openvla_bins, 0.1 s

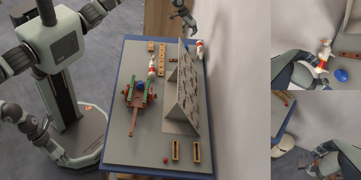R -289 270 1040, 5 66 75, 81 42 -42, 24, tips 13 21 105, 20 57 105, 6 58 105, -8 34 55. L 314 -343 1576, -2 61 79, -88 -38 27, 38, tips 12 -13 104, 20 -64 105, 6 -65 105, -8 -34 55. Base. Camera 1171, 2 -62 -78

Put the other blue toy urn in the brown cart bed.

128 128 128 128 128 128 77 128 128 128 128 128 128 128 128 128 128 128 128 128 134 134 128 128 128 122 128 128 128 128 128 128 128 128 128 128 128 128 128 128 128
